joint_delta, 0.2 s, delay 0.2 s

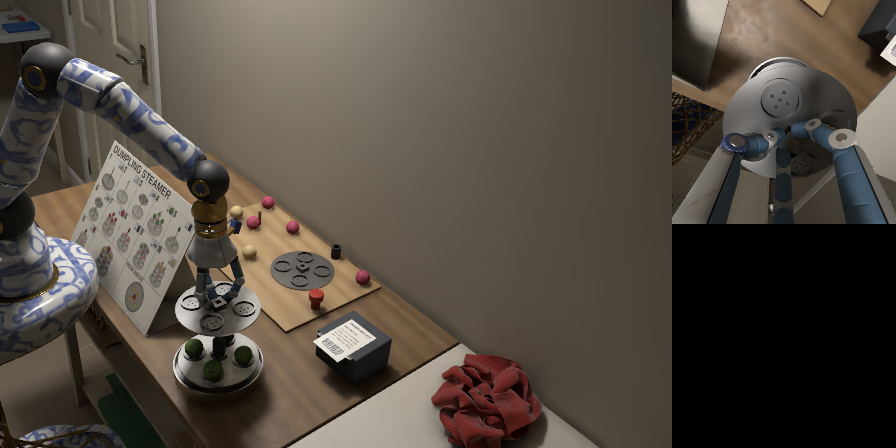R joints 44 19 -10 105 0 53 38, 323 -362 1047, -1 -8 -100, -1 -100 8, 14, tips 0 -6 145, 17 8 145, -17 9 146. Torso joints 578. Base. Camera -181 -1222 1861, 58 62 -53, 77 -64 9

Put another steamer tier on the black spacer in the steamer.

R502508501507502485494486t500506497i469494482m531493482
